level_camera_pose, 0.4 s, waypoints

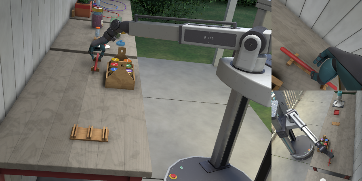R -159 666 1703, 0 100 0, -100 0 -4, 24, tips 15 28 122, 24 67 123, 6 67 122, -9 31 78, -18 32 70. Base. Camera 1523, 6 45 89, 99 -12 0
R460667676500600500400500496024t500500500i500500500m500500500r500500500l500500500 B500500500

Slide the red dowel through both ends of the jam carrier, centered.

R460672676500600500400500496024t500499500r500500499l500501500
